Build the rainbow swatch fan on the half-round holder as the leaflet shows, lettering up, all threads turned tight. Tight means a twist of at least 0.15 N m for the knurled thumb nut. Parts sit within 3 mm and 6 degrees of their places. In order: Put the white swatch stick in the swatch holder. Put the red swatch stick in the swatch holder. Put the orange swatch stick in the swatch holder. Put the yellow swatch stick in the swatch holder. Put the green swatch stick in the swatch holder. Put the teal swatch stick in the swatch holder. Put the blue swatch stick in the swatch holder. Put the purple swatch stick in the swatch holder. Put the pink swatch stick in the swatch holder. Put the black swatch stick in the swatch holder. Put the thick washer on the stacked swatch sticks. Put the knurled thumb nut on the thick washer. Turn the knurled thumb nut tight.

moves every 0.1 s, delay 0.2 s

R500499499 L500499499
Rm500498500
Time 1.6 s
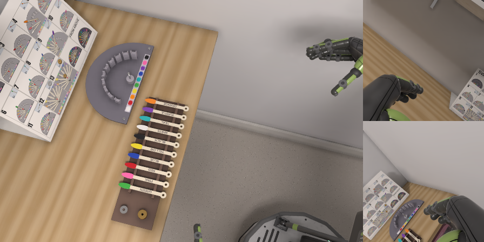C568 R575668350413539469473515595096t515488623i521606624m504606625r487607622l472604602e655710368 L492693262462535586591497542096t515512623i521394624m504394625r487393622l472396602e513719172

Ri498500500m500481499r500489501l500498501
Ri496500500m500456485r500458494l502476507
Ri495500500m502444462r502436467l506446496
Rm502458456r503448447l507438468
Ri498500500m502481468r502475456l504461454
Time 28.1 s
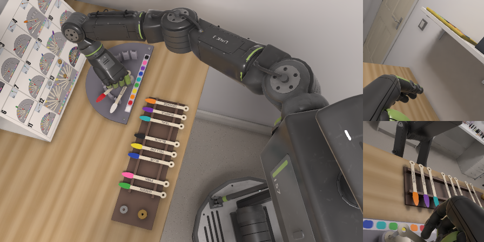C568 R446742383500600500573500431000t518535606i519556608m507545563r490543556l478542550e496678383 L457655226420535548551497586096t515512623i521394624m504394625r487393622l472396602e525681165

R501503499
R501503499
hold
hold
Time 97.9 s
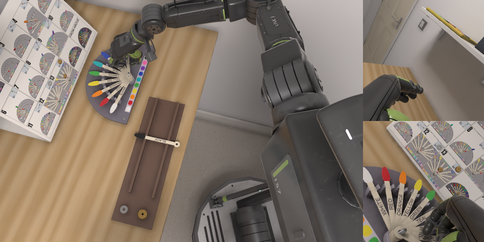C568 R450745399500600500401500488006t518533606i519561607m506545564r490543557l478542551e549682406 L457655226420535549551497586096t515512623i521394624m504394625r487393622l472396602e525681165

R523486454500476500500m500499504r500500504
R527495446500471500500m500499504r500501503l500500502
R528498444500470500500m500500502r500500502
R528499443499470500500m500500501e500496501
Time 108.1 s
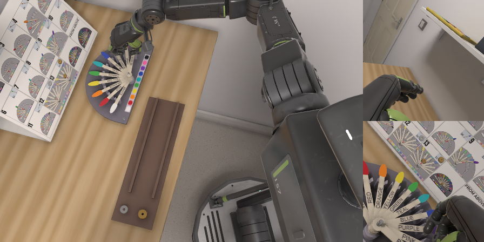C568 R450742408501600500400501495008t517531606i518564607m507543574r490540566l478539559e549682406 L457655226420535548551497586096t515512623i521394624m504394625r487393622l472396602e525681165

R495500518500493500500
R498500511501495500500i500501500
R500499505
hold
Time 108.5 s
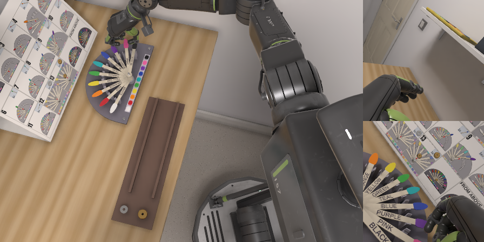C568 R447743418500600499401500484013t518527606i518566607m507543574r490540566l478539559e543682406 L457655226420535548551497586096t515512623i521394624m504394625r487393622l472396602e525681165

R501498499
hold
R501501499
R501505498
R501507498
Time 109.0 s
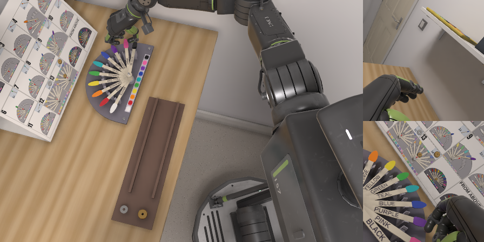C568 R447743419500600500402500482013t518527606i517566608m507543574r490540566l478539559e542682406 L457655226420535548551497586096t515512623i521394624m504394625r487393622l472396602e525681165

R501506498e499501499
R500504498
R498501499
R497499499
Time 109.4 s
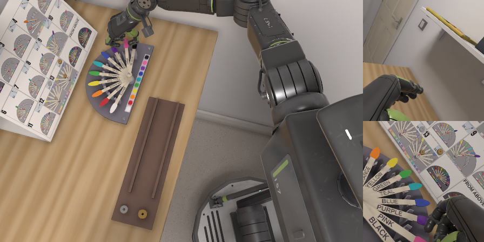C568 R447746418500600500402500483013t518527606i517566608m507543574r490540566l478539559e541683405 L457655226420535548551497586096t515512623i521394624m504394625r487393622l472396602e525681165

R497498498
R497498498
R498498498
R499499499
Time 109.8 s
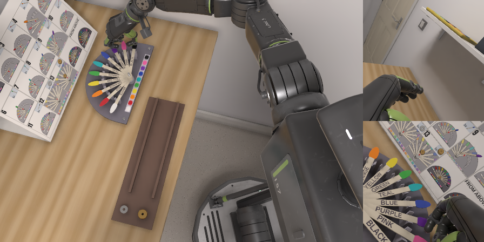C568 R445746418501600500402501482013t518527606i517566608m507543574r490540566l478539559e540683405 L457655226420535548551497586096t515512623i521394624m504394625r487393622l472396602e525681165

R500498499
hold
hold
hold
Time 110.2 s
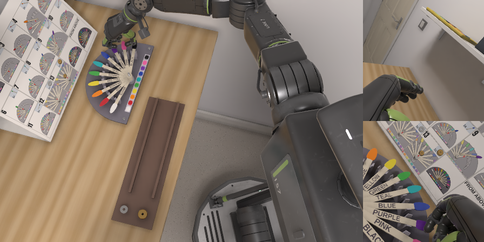C568 R444746418500600500402500483013t518527606i517566608m507543574r490540566l478539559e539684405 L457655226420535548551497586096t515512623i521394624m504394625r487393622l472396602e525681165

R501486499
R501474496500499501500
R502471478500494500500
R504476458500488500500t500498500i500502500
R504484442500483500500
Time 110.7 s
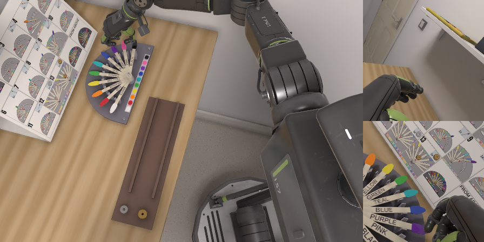C568 R444741417500600500402500482013t518527606i517566608m507543574r490540566l478539559e540681406 L457655226420535549551497586096t515512623i521394624m504394625r487393622l472396602e525681165

R504494433499480500500e498496501
R504499430499479500500
R504499430499479500500
R504498430499479500500
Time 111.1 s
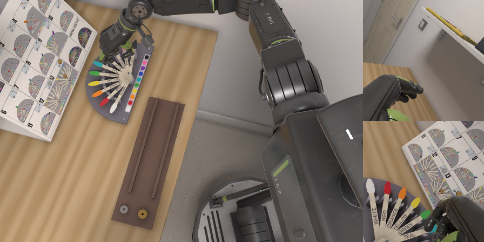C568 R445735395500600500409500460015t518526606i517568608m507543574r490540566l478539559e541678407 L457655226420535548551497586096t515512623i521394624m504394625r487393622l472396602e525681165

R504498430499479500500
R504499430499479500500
R504499430499479500500
R504498430499479501500
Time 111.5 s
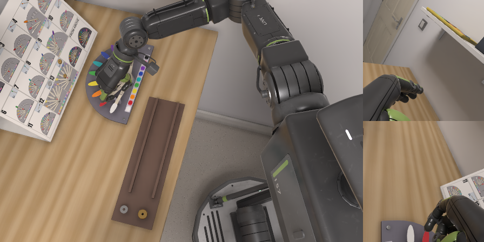C568 R447735365501600500426501433016t518525606i517568608m507543574r490540566l478539559e535680405 L457655226420535548551497586096t515512623i521394624m504394625r487393622l472396602e525681165

R504498430500479501500
R504498430500479500500
R504498430499479500500
R504498431499479500500
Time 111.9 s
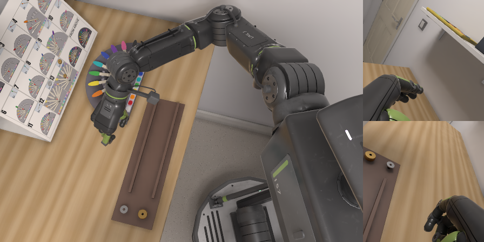C568 R449735334500600501450500413016t518525606i517568608m507543574r490540566l478539559e523693395 L457655226420535548551497586096t515512623i521394624m504394625r487393622l472396602e525681165

R505499431499479500500
R505503434499481500500
R504508442500483501500
R503518460500488501500
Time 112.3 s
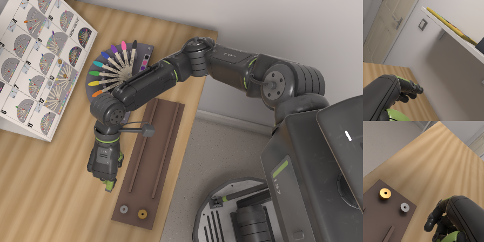C568 R450735304501600500480500402016t518525606i517568608m507543574r490540566l478539559e507703377 L457655226420535548551497586096t515512623i521394624m504394625r487393622l472396602e525681165

R503527480499494500500
R502529494499498500500
R501522500
R501512501
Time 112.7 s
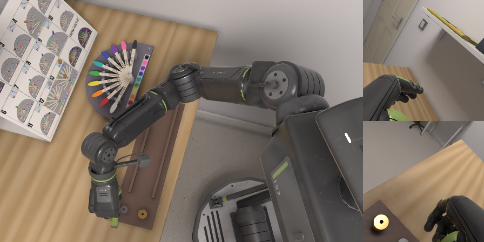C568 R452743286500600501499501400016t518525606i517568608m507543574r490540566l478539559e500707363 L457655225420535549551497586096t515512623i521394624m504394625r487393622l472396602e525681165

hold
hold
hold
hold
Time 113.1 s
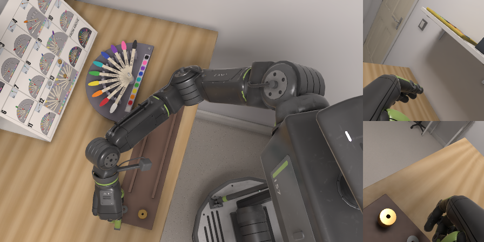C568 R452749285500600500499500400016t518525606i517568608m507543574r490540566l478539559e502709362 L457655226420535549551497586096t515512623i521394624m504394625r487393622l472396602e525681165

hold
R501499501
R500499502
hold
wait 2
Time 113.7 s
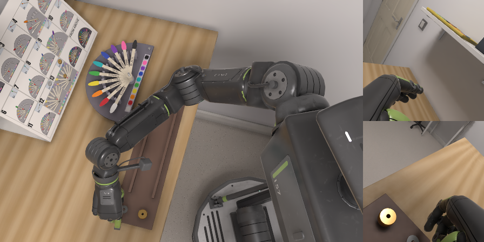C568 R451749286500600500499500400016t518525606i517568608m507543574r490540566l478539559e502709362 L457655226420535549551497586096t515512623i521394624m504394625r487393622l472396602e525681165

R504504499
R506509499
R506511499
R504509500t500505500i500495500
R502505500
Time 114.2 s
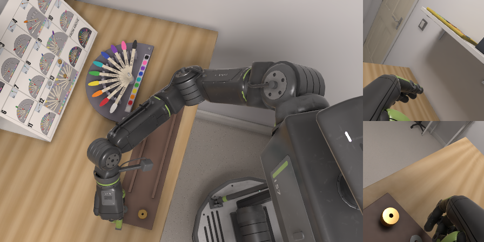C568 R452751286500600500499500400016t518525606i517568608m507543574r490540566l478539559e503710362 L457655226420535549551497586096t515512623i521394624m504394625r487393622l472396602e525681165

Ri500495500
Rt500502500i501495500
Rt500497500i501495500
Ri501495500
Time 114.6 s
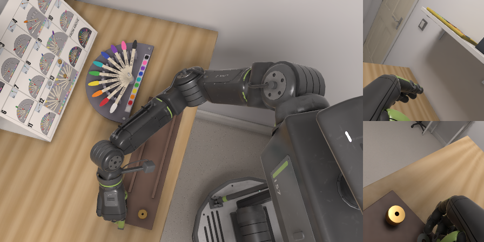C568 R453754285500600500499500400009t518529606i518564608m507543574r490540566l478539559e504711362 L457655226420535549551497586096t515512623i521394624m504394625r487393622l472396602e525681165

Rt500501499i500498499m500500499
Rt500505498i500499498m500500497r500500498l501500499
R501498500r500500497l501500498
R501496499t500505498i500498499m500500497
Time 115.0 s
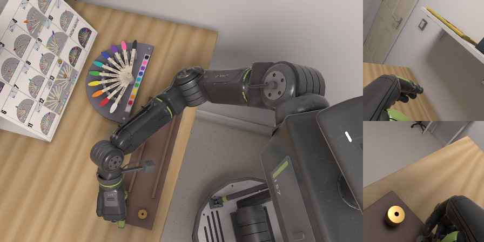C568 R453754285500600500499500400009t518527606i518559608m507543574r490540566l478539559e504711362 L457655226420535549551497586096t515512623i521394624m504394625r487393622l472396602e525681165

R501492499i501496499m500500497r500500497l500500498
R501482500t500504498i501494498m500500497r500500497l500500498
R500472502t500505498i501493498m500500497l500500498
R500464509t500506497i501492497m500500497r500501497l500501498
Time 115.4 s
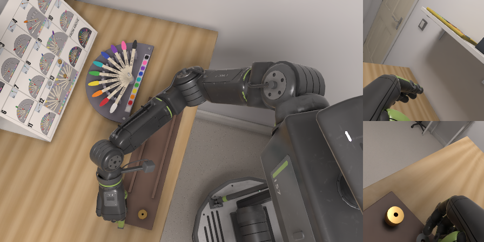C568 R453753285500600500499500400007t518531606i518561608m507543570r490540563l479540557e504711362 L457655226420535549551497586096t515512623i521394624m504394625r487393622l472396602e525681165

R500461519
R499471539t500508496i501492496m500500497r500501498l500501498
R498485557r500501498l500501498
R498495567
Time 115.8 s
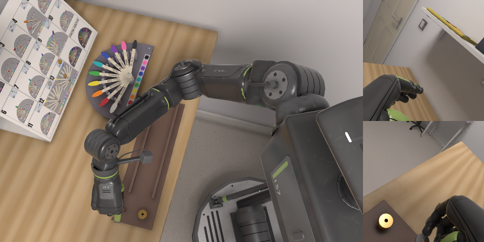C568 R453741288500600500499500400006t518531607i518560608m507543567r490541560l479540555e501706366 L457655226420535549551497586096t515512623i521394624m504394625r487393622l472396602e525681165

R498499570m500501498r500501498l500501498
R498500570
R498499569
R498499569i501493497m500501499r499501499
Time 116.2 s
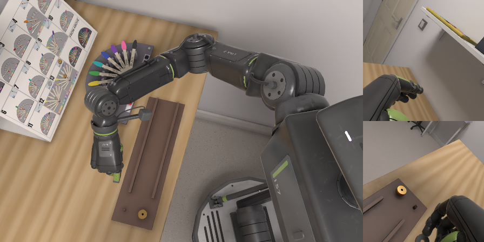C568 R452735312500600500499500400006t518531608i518560607m507543565r490542558l478541552e509699383 L457655226420535549551497586096t515512623i521394624m504394625r487393622l472396602e525681165

R498499569
R498500569
R498499568
R498499568
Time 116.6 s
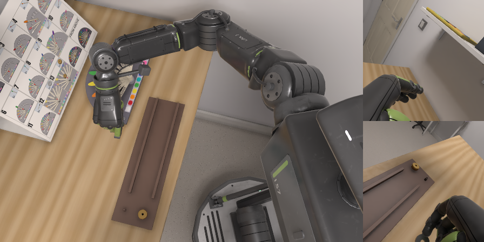C568 R450735347500600499499499400007t518531608i518560607m507545563r490543556l478542551e518691394 L457655226420535549551497586096t515512623i521394624m504394625r487393622l472396602e525681165

R498499567
R498502560t501509494i501493498
R498507549
R500513528
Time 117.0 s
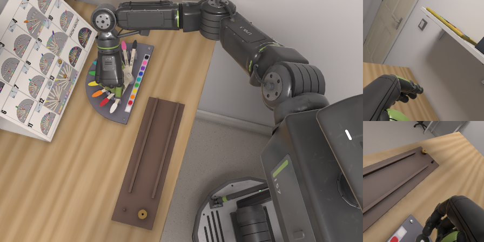C568 R448735377500600499499499400007t518531608i518560607m507545563r490543556l478542551e519685397 L457655226420535549551497586096t515512623i521394624m504394625r487393622l472396602e525681165

R501516509
R501511500502499499500
hold
hold
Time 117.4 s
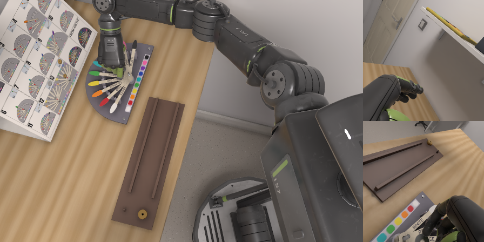C568 R448740391500600499499499400007t518531607i518561609m507545563r490543556l478542551e515685395 L457655226420535548551497586096t515512623i521394624m504394625r487393622l472396602e525681165

hold
hold
hold
R501499498
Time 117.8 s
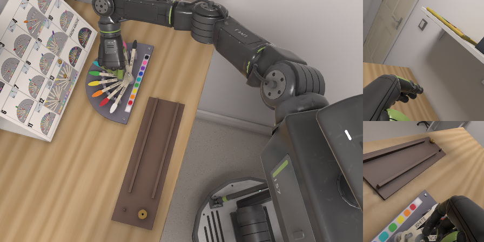C568 R447741391500600500500500400007t518531607i518561609m507545563r490543556l478542551e514686395 L457655226420535548551497586096t515512623i521394624m504394625r487393622l472396602e525681165

hold
R501498498
hold
hold
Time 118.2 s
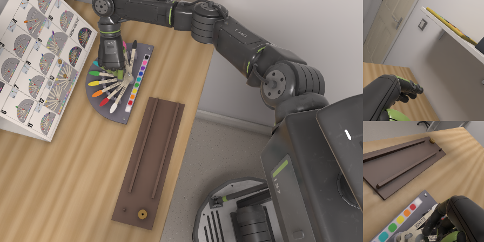C568 R447741391500600500500500400007t518531607i518561609m507545563r490543556l478542551e514686395 L457655226420535549551497586096t515512623i521394624m504394625r487393622l472396602e525681165

R506499498
R511500497
R512500498
R509500498
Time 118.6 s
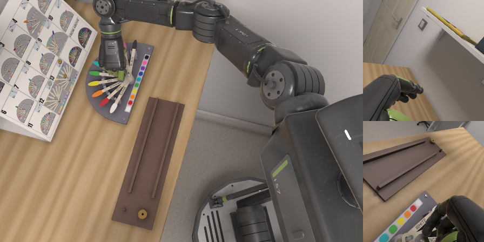C568 R449742390500600500500500400007t518531607i518561609m507545563r490543556l478542551e515686395 L457655226420535549551497586096t515512623i521394624m504394625r487393622l472396602e525681165

R505501498
R503503499
R501503499
R501503499
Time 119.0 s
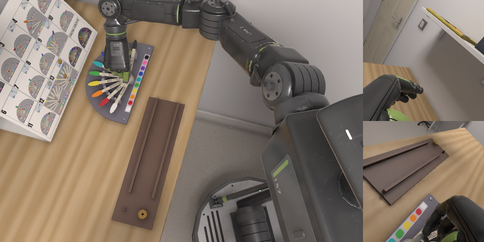C568 R451742390500600500500500400007t518531607i518561609m507545563r490543556l478542551e519686397 L457655226420535549551497586096t515512623i521394624m504394625r487393622l472396602e525681165

R501501499
hold
R501499499
hold
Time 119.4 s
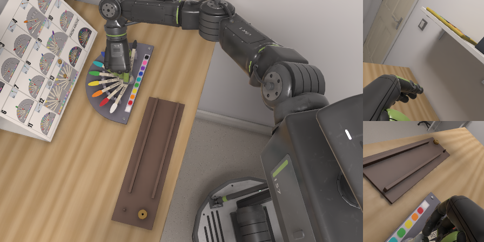C568 R451744390500600500500500400007t518531607i518561609m507545563r490543556l478542551e519686397 L457655226420535548551497586096t515512623i521394624m504394625r487393622l472396602e525681165

hold
R502502499
R502505499
R501505499
R501502499
R501500499
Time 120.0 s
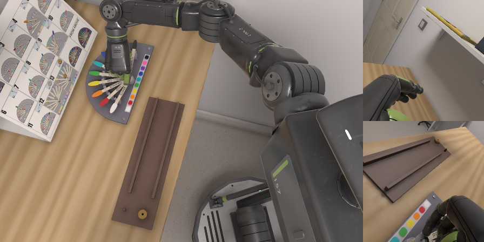C568 R452746390500600500500500400007t518531607i518561609m507545563r490543556l478542551e519687396 L457655226420535548551497586096t515512623i521394624m504394625r487393622l472396602e525681165

hold
hold
Rt500504498i501495498
Rt500500501i500499500
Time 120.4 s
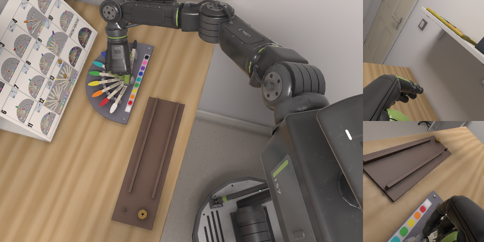C568 R452746390500600500500500400007t518531607i518561609m507545563r490543556l478542551e518687396 L457655226420535548551497586096t515512623i521394624m504394625r487393622l472396602e525681165

Rt500498500i500502500
Rt500495501i499504500
Rt499493500i499509499m500499503r500499502l500499501
Rt499496500i499506499m500499506r500498504l501498505
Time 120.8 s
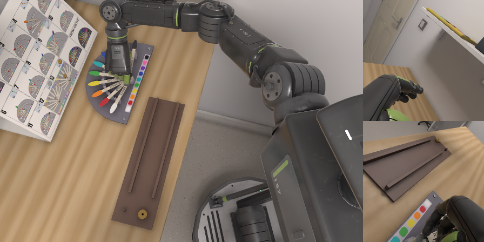C568 R451746390500600500500500400009t518530607i518562609m507545563r490543556l478542551e518688396 L457655226420535548551497586096t515512623i521394624m504394625r487393622l472396602e525681165

Rt499498499r500499503l500499503
Rm499500506r500499506l501499505
Rt500501499m499500506l501499504
Rm500499505r500499505
